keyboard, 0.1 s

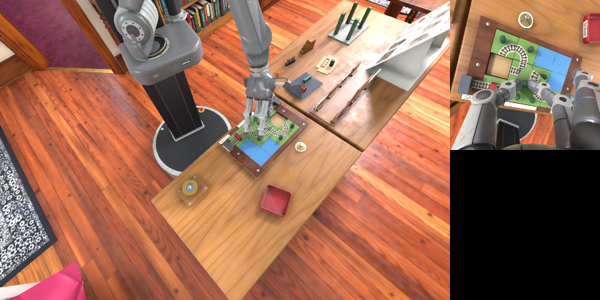R 96 664 477, 15 94 -32, -52 -20 -83, 9, tips 0 -17 175, 30 100 174, 0 15 178, -30 100 175. Base. Camera 753, -8 89 45, 100 9 0

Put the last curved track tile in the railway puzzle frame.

> d11 f2 w6 q4 x9
